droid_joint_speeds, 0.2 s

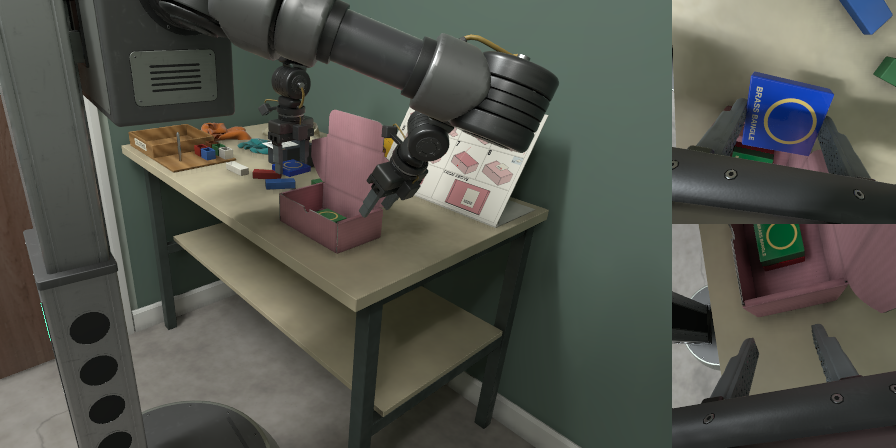R joints 65 45 -87 109 -56 -1 50, 438 -162 122, -6 53 -85, 99 12 0, 56. L joints 87 24 -115 113 -67 -13 97, 430 178 113, 1 1 -100, 99 17 1, 70. Torso joints 841. Base. Camera -177 -891 521, 52 74 -42, 83 -56 3

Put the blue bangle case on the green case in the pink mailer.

[0.00, 0.00, 0.00, 0.00, 0.00, 0.00, 0.00, 0.50, -0.10, -0.65, 0.15, -0.17, -0.15, 0.02, 0.44, 0.40, 0.000, 0.000, 0.000, 0.00]
